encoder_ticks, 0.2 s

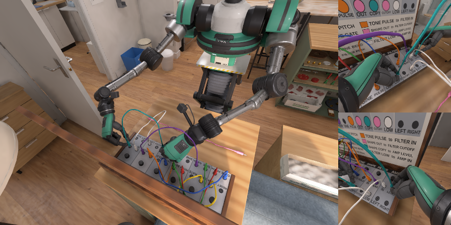R joints 58 22 -20 43 67 -65 -3, 676 -215 92, -10 60 -79, 99 10 -5, 0, tips 13 36 124, 16 57 125, 6 44 66, -10 42 59, -21 41 53. L joints 59 9 -46 55 65 -52 24, 631 -58 90, -19 -60 -78, -97 24 6, 0, tips 14 -36 125, 16 -55 125, 7 -45 64, -10 -43 57, -21 -42 51. Torso joints 337. Base. Camera 877 145 635, -57 -37 -73, -46 88 -8
2709,2295,1825,2532,2816,1309,2017,0,13,36,124,16,57,125,6,44,66,-10,42,59,-21,41,53,2715,2146,1521,2677,2787,1452,2324,0,14,-36,125,16,-55,125,7,-45,64,-10,-43,57,-21,-42,51,337,0,0,2048

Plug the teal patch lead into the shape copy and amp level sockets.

2711,2293,1824,2528,2816,1309,2015,0,14,42,123,17,52,124,6,45,66,-10,42,59,-21,41,53,2713,2145,1521,2675,2787,1455,2323,0,16,-50,121,18,-43,121,7,-45,63,-10,-43,57,-21,-42,51,337,0,0,2048
